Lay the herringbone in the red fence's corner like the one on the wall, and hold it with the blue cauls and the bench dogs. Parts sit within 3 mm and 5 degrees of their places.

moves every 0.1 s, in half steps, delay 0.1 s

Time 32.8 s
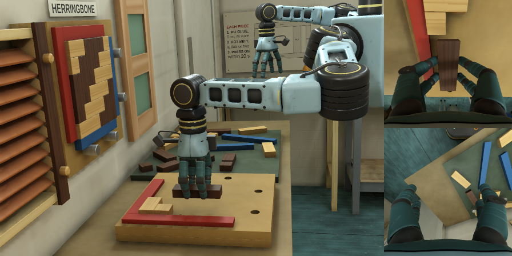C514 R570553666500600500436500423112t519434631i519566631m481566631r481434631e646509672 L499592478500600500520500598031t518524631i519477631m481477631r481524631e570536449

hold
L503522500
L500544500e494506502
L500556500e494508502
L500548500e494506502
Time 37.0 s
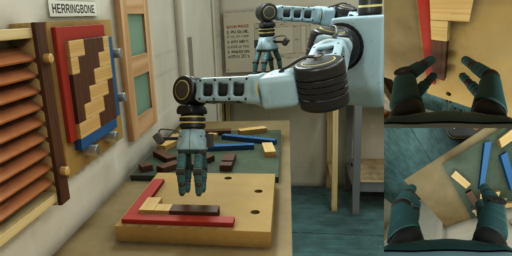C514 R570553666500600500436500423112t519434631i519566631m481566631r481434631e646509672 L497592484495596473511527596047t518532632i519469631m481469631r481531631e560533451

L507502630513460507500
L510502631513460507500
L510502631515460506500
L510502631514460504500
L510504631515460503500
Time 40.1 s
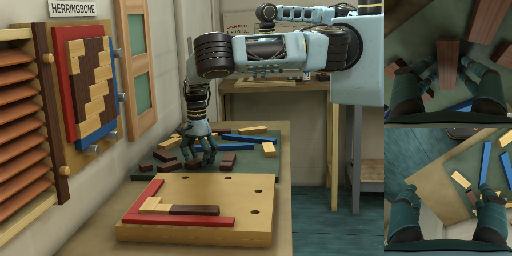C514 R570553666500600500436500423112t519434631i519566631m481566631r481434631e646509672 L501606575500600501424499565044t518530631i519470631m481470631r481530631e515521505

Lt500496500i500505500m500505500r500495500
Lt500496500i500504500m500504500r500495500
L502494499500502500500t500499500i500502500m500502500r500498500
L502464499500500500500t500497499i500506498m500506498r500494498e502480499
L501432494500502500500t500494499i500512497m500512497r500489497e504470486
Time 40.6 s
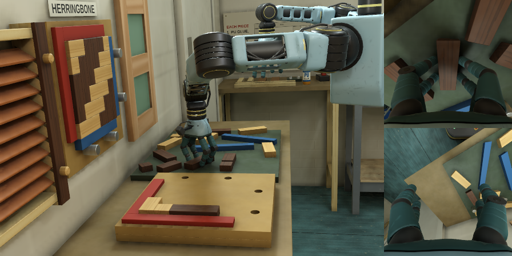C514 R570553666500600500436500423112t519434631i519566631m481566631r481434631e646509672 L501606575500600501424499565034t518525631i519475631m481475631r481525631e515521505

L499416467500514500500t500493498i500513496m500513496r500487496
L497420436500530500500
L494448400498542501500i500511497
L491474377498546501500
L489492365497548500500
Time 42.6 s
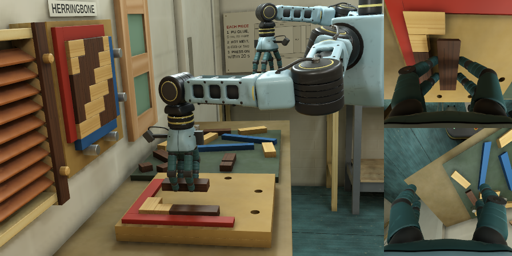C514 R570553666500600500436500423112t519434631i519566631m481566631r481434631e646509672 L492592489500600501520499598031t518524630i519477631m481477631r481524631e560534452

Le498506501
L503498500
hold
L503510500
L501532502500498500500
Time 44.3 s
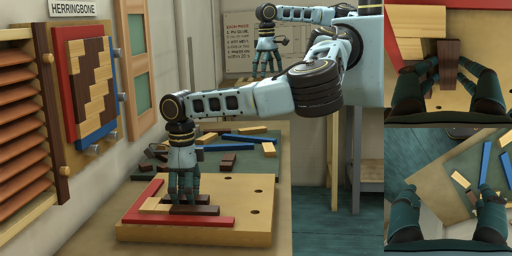C514 R570553666500600500436500423112t519434631i519566631m481566631r481434631e646509672 L492601489500600500519500598033t518525631i519475631m481475631r481525631e559535452

L503494500483500504500t500503500r500503500
L503488500469500507500t500501500i500498500m500498500
L503484503458500508500t500501500i500498500m500498500r500502500
L503484503456500509500t500501500i500498500m500498500
L495488491468500508500
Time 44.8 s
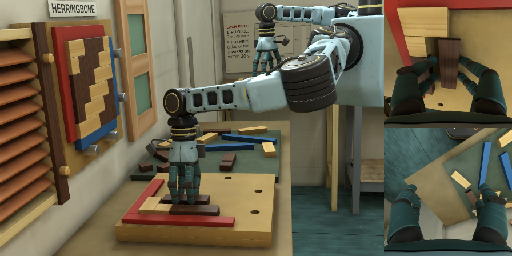C514 R570553666500600500436500423112t519434631i519566631m481566631r481434631e646509672 L492600488496598482519518596039t518528631i519473631m481472631r481528631e556533453

L486494476
L485496466i500499500
L489498468e506504498
L497498477e504506499
Le500506500
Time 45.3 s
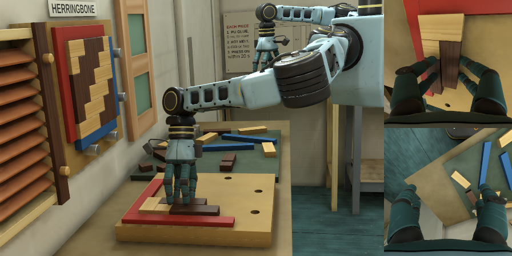C514 R570553666500600500436500423112t519434631i519566631m481566631r481434631e646509672 L489599483494596472518529594041t518528631i519471631m481472631r481529631e553531454

hold
hold
hold
L503498503t500501500i500498500m500497500r500501500
L503494513
L501472530499502498500t500501501m500498500r500501500
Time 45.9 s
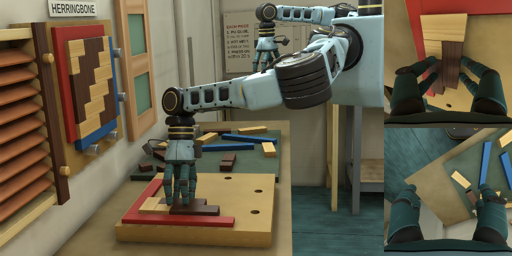C514 R570553666500600500436500423112t519434631i519566631m481566631r481434631e646509672 L489599483494596472518529594043t518530631i519471631m481471631r481530631e553531454

L497452551500506497500t500501500
L491456584503514495500
L485474612507522492500
L481494630508528491500
L481500636510530490500
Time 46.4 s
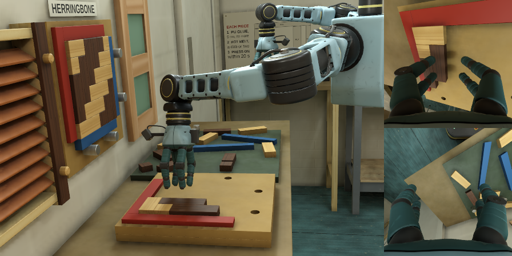C514 R570553666500600500436500423112t519434631i519566631m481566631r481434631e646509672 L488592495494596473525527593046t518531631i519470631m481469631r481531631e546529458

L482502637511532491500
L482502637511532491500
L482502637511532491500e426468593
L481504639511532491500e431468599
L481502639512532493500e439470603
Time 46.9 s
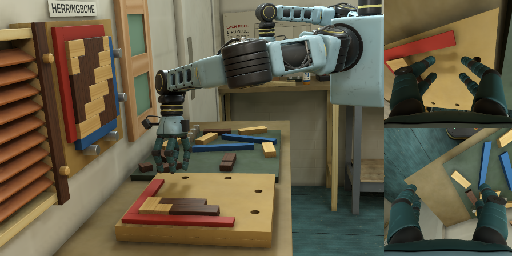C514 R570553666500600500436500423112t519434631i519566631m481566631r481434631e646509672 L483593525496598480548519586046t518531631i519470631m481469631r481531631e528523474

L481504639513532494500
L481502639513532494500
L481502639512532496500
L481502639512532496500
L481502639513532497500
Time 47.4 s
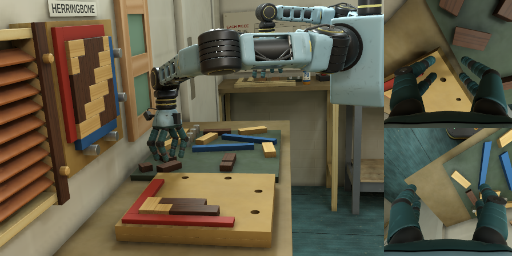C514 R570553666500600500436500423112t519434631i519566631m481566631r481434631e646509672 L478594554498599488567510573046t518531631i519470631m481469631r481531631e517519496

L479502637513532497500
L481504633513532497500
L482502622512530498500
L487502602510526500500
L491500566
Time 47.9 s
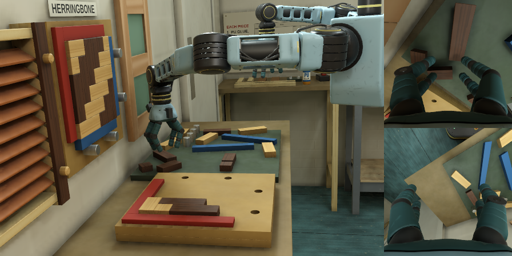C514 R570553666500600500436500423112t519434631i519566631m481566631r481434631e646509672 L474595583500600496583502556046t518531631i519470631m481469631r481531631e514522522

L497500531
hold
hold
hold
hold
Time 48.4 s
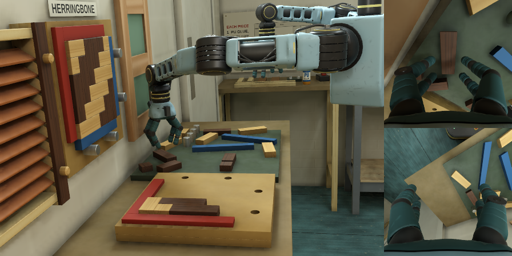C514 R570553666500600500436500423112t519434631i519566631m481566631r481434631e646509672 L473595592500600499586501551046t518531631i519470631m481469631r481531631e515523530

hold
hold
L500498497
hold
hold
hold
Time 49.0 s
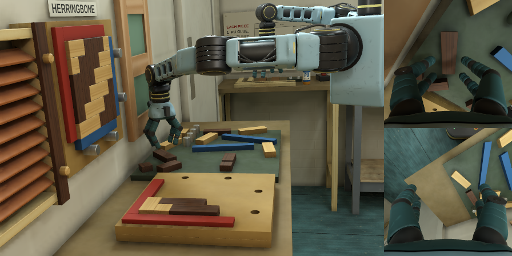C514 R570553666500600500436500423112t519434631i519566631m481566631r481434631e646509672 L472595592500600499586501551046t518531631i519470631m481469631r481531631e515523530

L502526499502500499500
L503550500
L503564500
L504558499
L503538497
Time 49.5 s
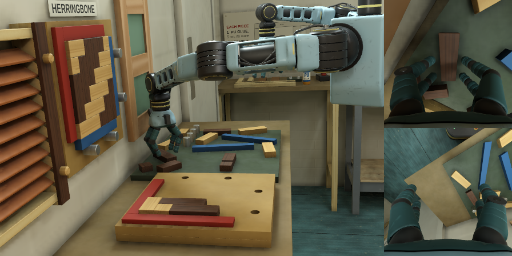C514 R570553666500600500436500423112t519434631i519566631m481566631r481434631e646509672 L472603592501600500586500551046t518531631i519470631m481469631r481531631e516527532

L503516497501500502500
hold
hold
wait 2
Lt500495500i500505500m500505500r500495500
hold
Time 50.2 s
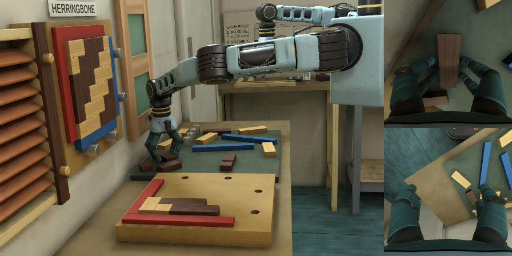C514 R570553666500600500436500423112t519434631i519566631m481566631r481434631e646509672 L472606592500600500586500551046t518531631i519470631m481469631r481531631e516529532

Lt500495500i500505500m500505500r500495500
Lt500495500i500505500m500505500r500495500
Lt500499500i500501500m500501500r500498500
L503494497500498500500t500496500i500506499m500506499r500493499
L505466496t500493498i500511497m500511497r500489497
L508436491500494500500t500492498i500514496m500513496r500487496
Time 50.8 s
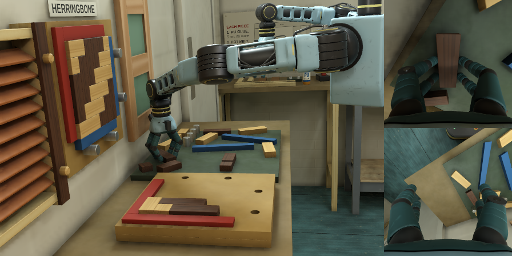C514 R570553666500600500436500423112t519434631i519566631m481566631r481434631e646509672 L473606592500600500586500551034t518525631i519475631m481475631r481525631e516529532

L514416466500488500500
L517418435500478500500e489446419
L519444403500472500500
L519472380499468498500
L519492370500468497500
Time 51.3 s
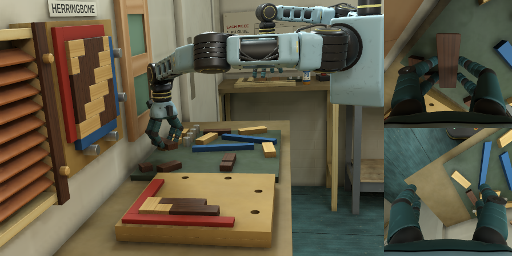C514 R571553666500600500436500423112t519434631i519566631m481566631r481434631e646509672 L475592584499600500580500560031t518524631i519477631m481476631r481523631e514520519

L519498367500468497500
L519500367499468498500
L522500367499468498500
L522498367499468498500
L523500369499468498500
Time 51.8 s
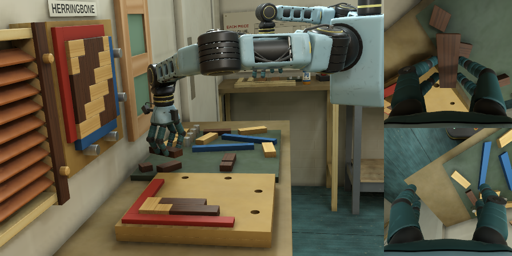C514 R570553666500600500436500423112t519434631i519566631m481566631r481434631e646509672 L478591556500600501564500577031t518524631i519477631m481476631r481523631e518519492

L523500369499468498500
L523500369499468498500
L522500367499468498500
L523500366499468498500
L523500369499468498500
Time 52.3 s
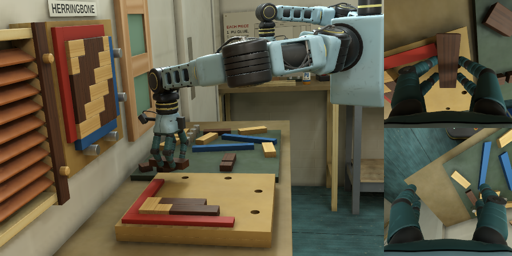C514 R570553666500600500436500423112t519434631i519566631m481566631r481434631e646509672 L482592528500600501545499590031t518524631i519477631m481476631r481523631e531524470

L523500372497468500500e579530439
L521498386497472500500
L519498403497476500500
L514500438499484498500
L508500468
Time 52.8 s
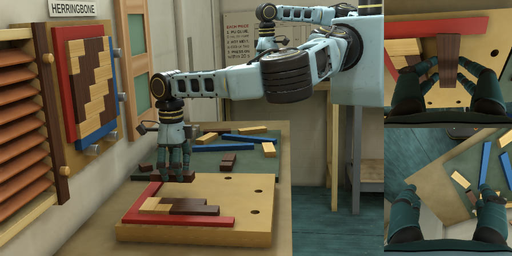C514 R570553666500600500436500423112t519434631i519566631m481566631r481434631e646509672 L486592503500600501524499597031t518524631i519477631m481476631r481523631e548530457

hold
hold
hold
hold
hold
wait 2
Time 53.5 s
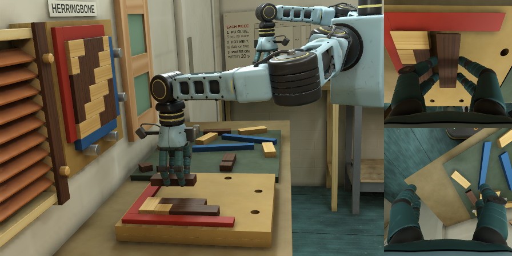C514 R570553666500600500436500423112t519434631i519566631m481566631r481434631e646509672 L487592499501600500521500598031t518524631i519477631m481476631r481523631e550530455

L504496502
hold
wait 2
L503522500
L506544501500498503500
L506556501
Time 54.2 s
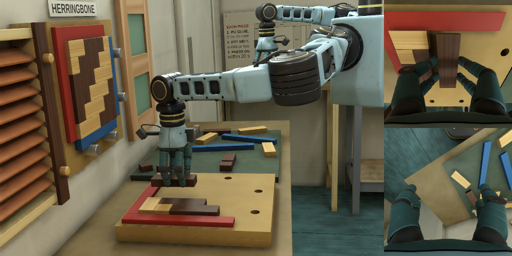C514 R570553666500600500436500423112t519434631i519566631m481566631r481434631e646509672 L487593499501600500521500598031t518524631i519477631m481476631r481523631e550530455

L504548502
L503530500
L503514500
hold
hold
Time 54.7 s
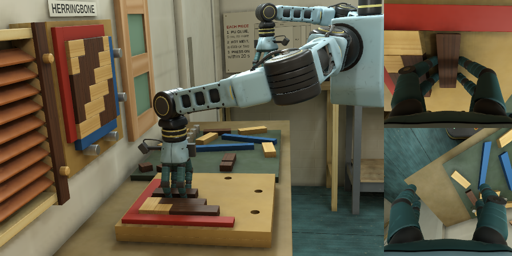C514 R570553666500600500436500423112t519434631i519566631m481566631r481434631e646509672 L487602499500600500520500598031t518524631i519477631m481476631r481523631e549530456

hold
Lt500495499i500509498m500509498r500491498
Lt500498499i500503499m500503499r500497499
Lt500501500i500499500m500499500r500501500
L503498500496500501500t500503500i500497500m500497500r500503500
L503494500483500504500t500504500i500496500m500496500r500504500
L503488503468500505500i500497500m500497500r500503500
L502484506458500508500
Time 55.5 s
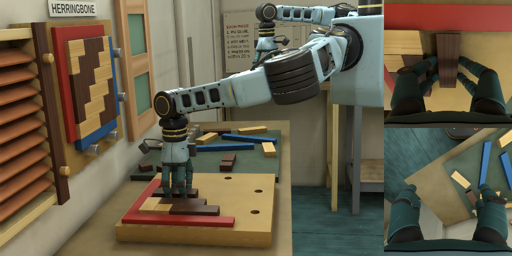C514 R570553666500600500436500423112t519434631i519566631m481566631r481434631e646509672 L487601499499600497520503598037t518527631i519474631m481473631r481526631e548529456

L500482503455500508500i500499500
L494488489467500506500i500499500m500499500r500501500
L486492476t500501500
L485496466
L489498468
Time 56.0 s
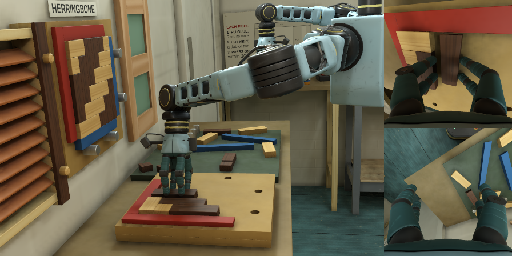C514 R570554666500600500436500423112t519434631i519566631m481566631r481434631e646509672 L486599497495596472519529594041t518529631i519472631m481471631r481528631e542527460

L497498477
hold
hold
hold
hold
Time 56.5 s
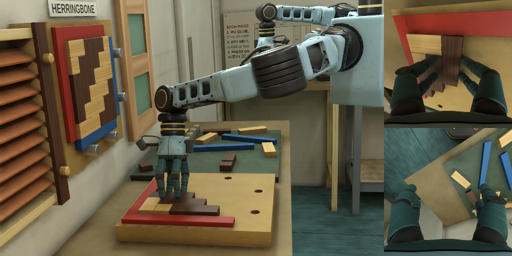C514 R570553666500600500436500423112t519434631i519566631m481566631r481434631e646509672 L484599493495596471519529594042t518530631i519471631m481471631r481530631e543527459

Lt500499500
L503498503t500501500i500497500m500497500r500502500
L505498509t500502500
L503484520501498502500t500502501
L500460536501496502500
L496450559505488503500
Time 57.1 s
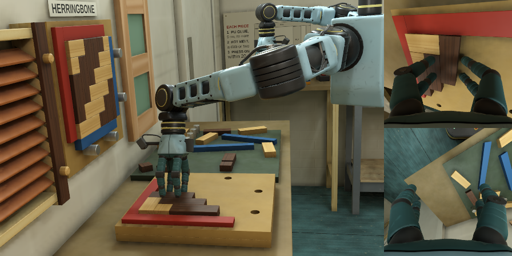C514 R570553666500600500436500423112t519434631i519566631m481566631r481434631e646509672 L485598495494596472519529594047t518532631i519469631m481469631r481531631e543527460

L494464585509476505500
L491484604513466507500t500499499
L489498614515460506500
L487502615515458506500
L489502617517458505500e443482566
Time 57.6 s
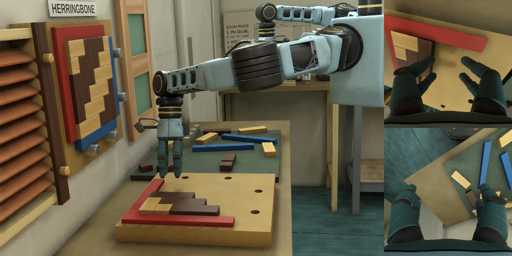C514 R570553666500600500436500423112t519434631i519566631m481566631r481434631e646509672 L482592514496597478498522597046t518531631i519469631m481469631r481531631e534525467

Re497496500 L489502617518458506500e447480571
L490502616518458506500e452482572
L489502614517458505500e455484578
L489502614515458503500
L487502615517458502500
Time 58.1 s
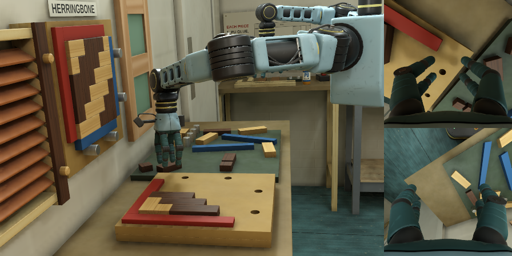C514 R570553666500600500436500423112t519434631i519566631m481566631r481434631e646508672 L479593539498599488467511594046t518531631i519469631m481469631r481531631e522521482

L489502617517458502500
L489502611516460500500
L490502600513464500500
L493502577511472501500
L497500544
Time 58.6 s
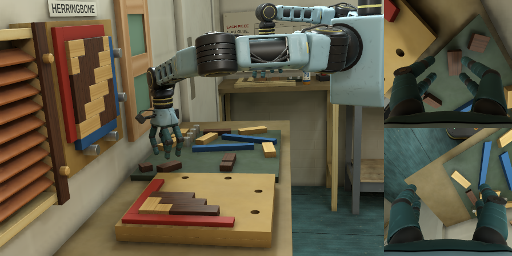C514 R570553666500600500436500423112t519434631i519566631m481566631r481434631e646509672 L477594563500600498441502581046t518531631i519469631m481469631r481531631e516520499

hold
hold
hold
hold
hold
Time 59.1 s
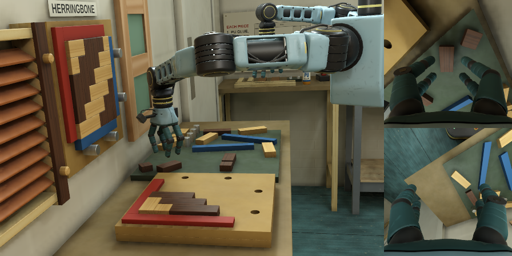C514 R570553666500600500436500423112t519434631i519566631m481566631r481434631e646509672 L476594567499600500437500578046t518531631i519469631m481469631r481531631e515521503

hold
L506526498
L509554495500498497500
L509568495
L505562496
L503540497
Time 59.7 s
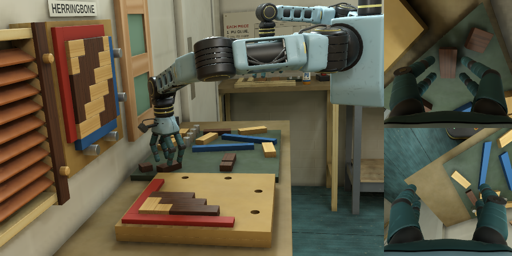C514 R570553666500600500436500423112t519434631i519566631m481566631r481434631e646509672 L477603567501600500437501577046t518531631i519469631m481469631r481531631e515523504

hold
hold
hold
hold
hold
Lt500496500i500505500m500504500r500495500
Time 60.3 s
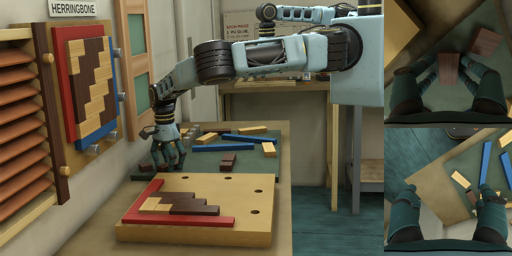C514 R570553666500600500436500423112t519434631i519566631m481566631r481434631e646509672 L477607567501600500436500577046t518531631i519469631m481469631r481531631e515525505

hold
Lt500496500m500504500r500495500
L503498500500502500500t500496500i500505500m500504500r500495500
Lt500496500i500505500m500504500r500495500
L503494500t500496500m500504500
L502466499t500499500m500502500
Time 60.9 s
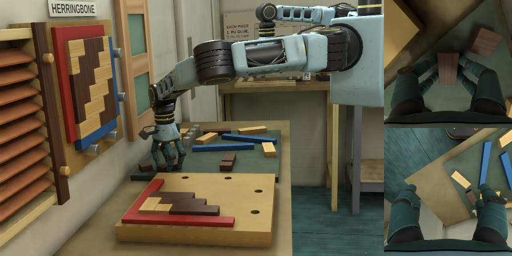C514 R570553666500600500436500423112t519434631i519566631m481566631r481434631e646509672 L477607567501600500437501578034t518525631i519475631m481474631r481525631e515525505

L503434495t500496499i500508498m500507498r500493498
L505416481500512503500t500493498i500513496m500512497r500488496
L507420458500526503500t500492498i500513496m500512497r500487496
L509444431500538500500
L510472410499544498500
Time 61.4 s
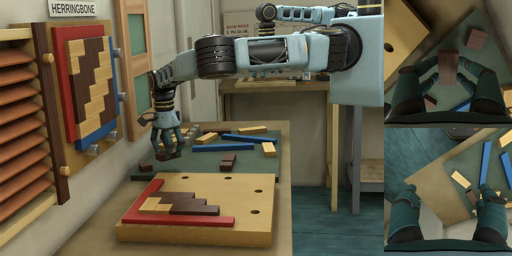C514 R570553666500600500436500423112t519434631i519566631m481566631r481434631e646509672 L477595564500600500442500581031t518524631i519477631m481476631r481523631e516521499

L511490399499544498500
L512498393500544500500
L512498393500544500500
L514500393500546500500
L513500395498544501500
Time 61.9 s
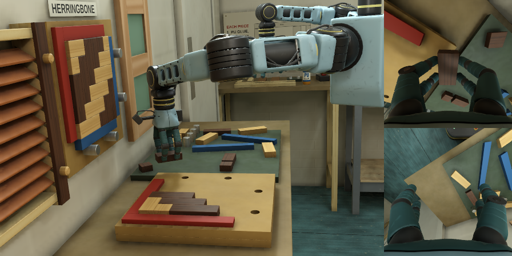C514 R570553666500600500436500423112t519434631i519566631m481566631r481434631e646509672 L479591543500600501471499596031t518524631i519477631m481476631r481523631e523522481

L513500395497544500500
L513498395497544500500
L513498395499544498500
L512498400500542500500
L511498412500538500500
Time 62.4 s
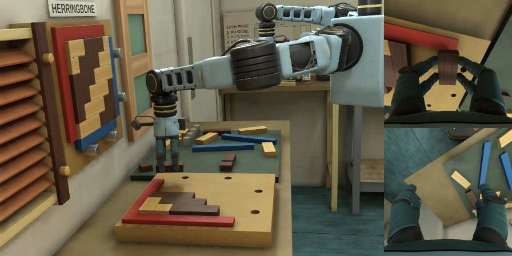C514 R570553666500600500436500423112t519434631i519566631m481566631r481434631e646509672 L481592521500600500503500600031t518524631i519477631m481476631r481523631e535525466

L508498443498526501500
hold
hold
hold
hold
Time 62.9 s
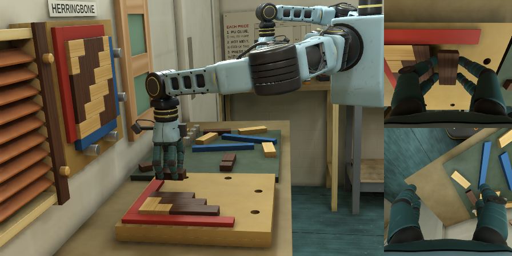C514 R570553666500600500436500423112t519434631i519566631m481566631r481434631e646509672 L482592509499600500521500598031t518524631i519477631m481476631r481523631e541526460

L504498499
L504510499500498500500
L503534500499494498500
L503550500500494497500
L503554500
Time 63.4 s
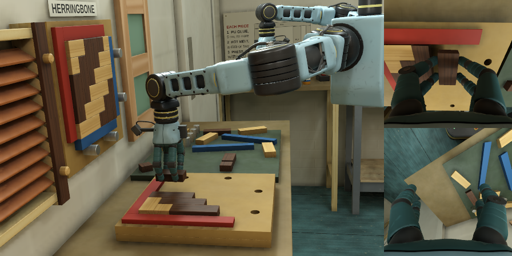C514 R570553666500600500436500423112t519434631i519566631m481566631r481434631e646509672 L483594509500600500520500598031t518524631i519477631m481476631r481523631e541526461

L503540500500498500500
L503524500
hold
hold
hold
